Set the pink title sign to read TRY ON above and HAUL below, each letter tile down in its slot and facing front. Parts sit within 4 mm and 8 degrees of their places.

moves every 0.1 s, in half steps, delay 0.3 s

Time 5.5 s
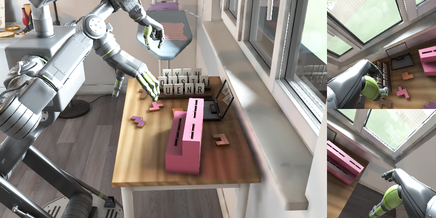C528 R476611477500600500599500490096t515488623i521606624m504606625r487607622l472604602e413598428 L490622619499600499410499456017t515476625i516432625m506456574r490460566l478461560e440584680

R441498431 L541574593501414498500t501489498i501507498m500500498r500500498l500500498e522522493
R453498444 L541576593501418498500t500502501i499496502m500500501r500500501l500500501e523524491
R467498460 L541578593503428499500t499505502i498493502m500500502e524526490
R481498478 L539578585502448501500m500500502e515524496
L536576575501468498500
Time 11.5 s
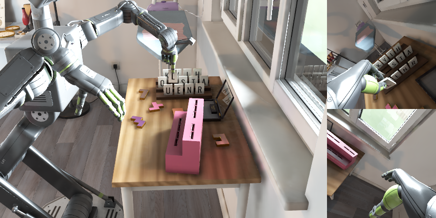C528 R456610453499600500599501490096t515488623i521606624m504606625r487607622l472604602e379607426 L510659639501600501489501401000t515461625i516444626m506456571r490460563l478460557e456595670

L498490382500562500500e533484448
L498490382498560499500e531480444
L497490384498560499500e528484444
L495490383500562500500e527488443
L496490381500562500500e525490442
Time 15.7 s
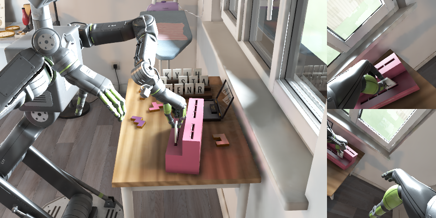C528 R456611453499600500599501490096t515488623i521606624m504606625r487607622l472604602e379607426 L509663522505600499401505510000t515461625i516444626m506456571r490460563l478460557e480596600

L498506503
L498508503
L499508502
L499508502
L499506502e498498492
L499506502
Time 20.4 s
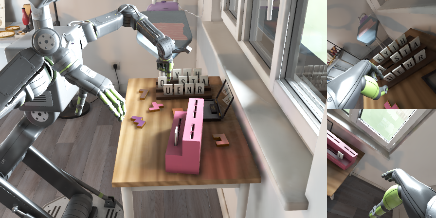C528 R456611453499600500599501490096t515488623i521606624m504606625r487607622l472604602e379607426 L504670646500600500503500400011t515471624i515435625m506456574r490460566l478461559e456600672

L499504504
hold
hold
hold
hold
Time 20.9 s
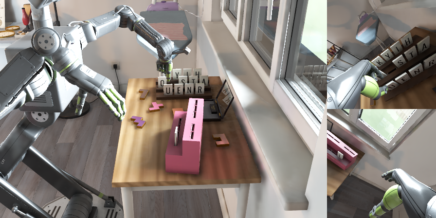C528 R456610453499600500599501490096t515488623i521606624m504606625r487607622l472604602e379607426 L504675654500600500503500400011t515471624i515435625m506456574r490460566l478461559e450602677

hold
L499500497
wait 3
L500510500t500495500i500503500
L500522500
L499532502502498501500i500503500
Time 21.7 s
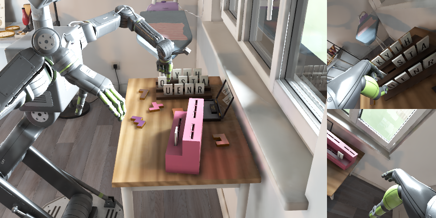C528 R456610453499600500599501490096t515488623i521606624m504606625r487607622l472604602e379607426 L504675654500600500503500400011t515471624i515435625m506456574r490460566l478461559e451602676

L499534502t500496500i500503500
L500528500i500503500
L500518500t499496500i500503500
L499508502t499496500i500504500
L497502501t500496500
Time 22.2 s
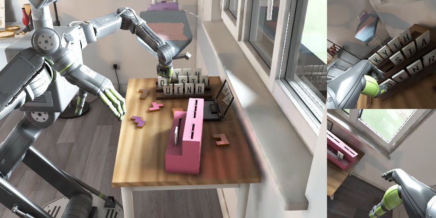C528 R456610453499600500599501490096t515488623i521606624m504606625r487607622l472604602e379607426 L504682654500600501504501400004t515466624i516439625m506456574r490460566l478461559e453604675

Lt500496500i500504500
Lt500499499i500501499
Lt500498499i500502499m500500498r500500499l501500499
Lt500497499i500503499m500500497r500500498l501500498
L499496502r500500497
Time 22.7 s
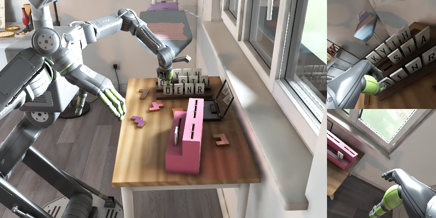C528 R456610453499600500599501490096t515488623i521606624m504606625r487607622l472604602e379607426 L504684654500600501504501400000t515461625i516443626m506456574r490460566l478461559e453605675

L499480502m500500498
L501462496
L501448470
L502442441500502500500e522470479
L504450413500508500500
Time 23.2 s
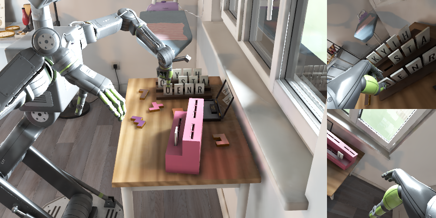C528 R456610453499600500599501490096t515488623i521606624m504606625r487607622l472604602e379607426 L504683654500600501504501400000t515461624i516443625m506456571r490460563l479461557e453605675

L504462394500514500500
L506472385500528500500
L506478385501544498500
L504480387501558498500e541478441
L504480387501566498500e535474442
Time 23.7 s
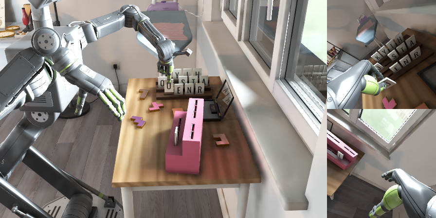C528 R455610453499600500599501490096t515488623i521606624m504606625r487607622l472604602e379607426 L505670636500600501498501400000t515461624i516443625m506456571r490460563l479461557e460599667

L504478387501570498500e529478447
L503480386500570500500e526482445
L506478385498570499500e522480447
L504478387499570497500e518482449
L504478387499570497500e515486452
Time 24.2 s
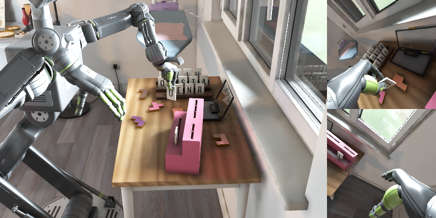C528 R456611453499600500599501490096t515488623i521606624m504606625r487607622l472604602e379607426 L507665604502600502447503415000t515461624i516443625m506456571r490460563l479461557e471594651

L504478387500570500500e514490451
L504478387500568500500e512488455
L506480388499566497500e510490454
L506482385498554499500e512496440
L506488388498538499500e514502427
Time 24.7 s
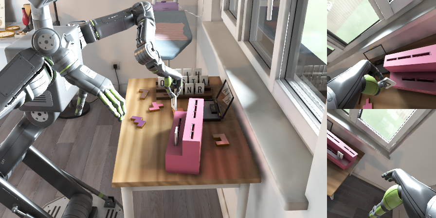C528 R456610453499600500599501490096t515488623i521606624m504606625r487607622l472604602e379607426 L509659572503600501406504465000t515461624i516443625m506456571r490460563l479461557e476590637

L505504400498522499500e512512421
L506518417498510499500e509520426
L502530448e506524448
L500530478e504520473
L499520497
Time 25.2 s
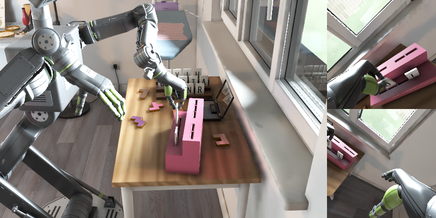C528 R456610453499600500599501490096t515488623i521606624m504606625r487607622l472604602e379607426 L510657542505600500400505509000t515461624i516443625m506456571r490460563l479461557e480589619

hold
hold
hold
hold
hold
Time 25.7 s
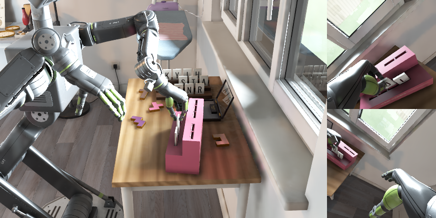C528 R456610453499600500599501490096t515488623i521606624m504606625r487607622l472604602e379607426 L511663534505600500401505510000t515461624i516443625m506456571r490460563l479461557e481594612

hold
L498496503
hold
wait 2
L498500503
L496506502
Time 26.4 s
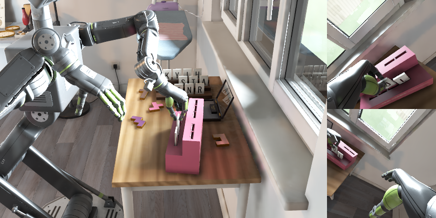C528 R456611453499600500599501490096t515488623i521606624m504606625r487607622l472604602e379607426 L511663534505600500401505510000t515461624i516443625m506456571r490460563l479461557e481594612

L496508502
L496508502
L498508503
L499508502
L499508502
L499506502
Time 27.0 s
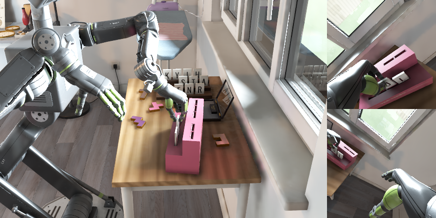C528 R456611453499600500599501490096t515488623i521606624m504606625r487607622l472604602e379607426 L511664534505600500401505510000t515461624i516443625m506456571r490460563l479461557e481595612

L499506502
L498508503
L498508503
L499508502
L499504502
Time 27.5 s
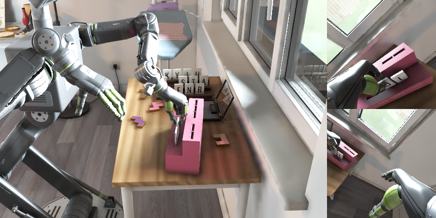C528 R456611453499600500599501490096t515488623i521606624m504606625r487607622l472604602e379607426 L511667534505600500401505510000t515461624i516443625m506456571r490460563l479461557e481596611

hold
Lt501497499r500499499l500500499
hold
L499498502
Lt500498500i500501500
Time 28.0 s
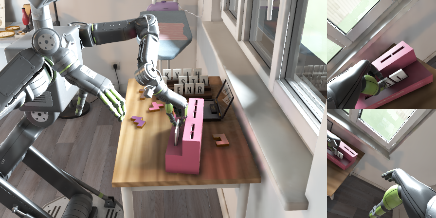C528 R456611453499600500599501490096t515488623i521606624m504606625r487607622l472604602e379607426 L511669534505600500401505510000t515461624i516443625m506456571r490460563l479461557e481598611

L496498502t499500500i500501500r500501501l500500501
L495496504t500502500i500498500
Lt500504500i500497500
L499496502500498500500
Lt500503500m500500501
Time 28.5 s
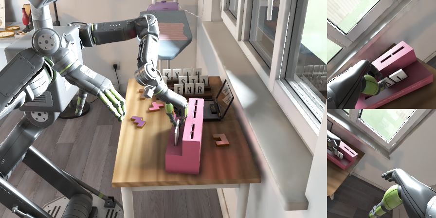C528 R456611453499600500599501490096t515488623i521606624m504606625r487607622l472604602e379607426 L511669534505600500401505510000t515462625i516443626m506456571r490459562l479461557e481598611

Lm500500502r500500502l500500501
L497488501t500506500i499495500l500500502
L496468502m500500502r500500502
L502446516e494464515
L508428537e491452538
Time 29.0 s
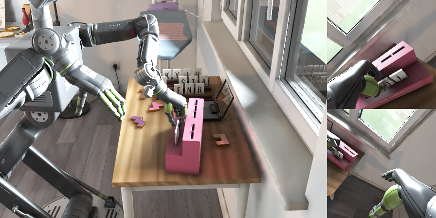C528 R456611453499600500599501490096t515488623i521606624m504606625r487607622l472604602e379607426 L510669534505600500401505509003t514466624i516440626m506456572r490460564l478461558e481598611

L517434567500498500500e489460565
L527464598500496500500e487480586
L535492616500486500500e486496592
L537504620500474500500e484504581
L535510619499462502500e484508566
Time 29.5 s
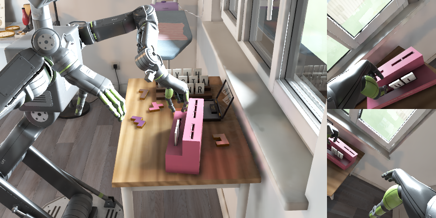C528 R456611453499600500599501490096t515488623i521606624m504606625r487607622l472604602e379607426 L512655542505600500400505508010t514471624i515436626m506456574r490460566l478461559e480589620

L533512619499448502500e484508555
L533510619499440502500e486508541
L534510620499436502500e488510535
L535508619499434502500e490512529
L535510619500436500500e491510523
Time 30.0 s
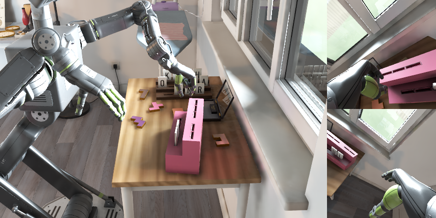C528 R456610453499600500599501490096t515488623i521606624m504606625r487607622l472604602e379607426 L522656573504600500402504480010t514471625i515436626m506456574r490460566l478461559e475590641

L534512620500436500500
L534508620499436502500
L534510617499436502500
L535510619499434502500e499514504
L535510619499438502500
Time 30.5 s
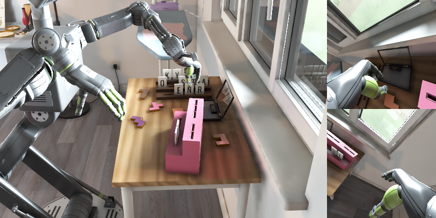C528 R456610453499600500599501490096t515488623i521606624m504606625r487607622l472604602e379607426 L532659606503600501431502427010t514471625i515436626m506456574r490460566l478461559e472593650

L534510617499442502500
L534512617499452502500
L535510619500464500500
L533512615501476498500e509520487
L529518602501488498500
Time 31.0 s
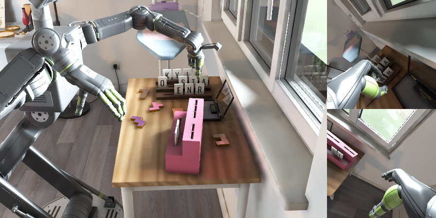C528 R456611453499600500599501490096t515488623i521606624m504606625r487607622l472604602e379607426 L541662638500600500484500401010t514471625i515436626m506456574r490460566l478461559e472598652

L524524579
L515528549
L508522524
L502510508
hold
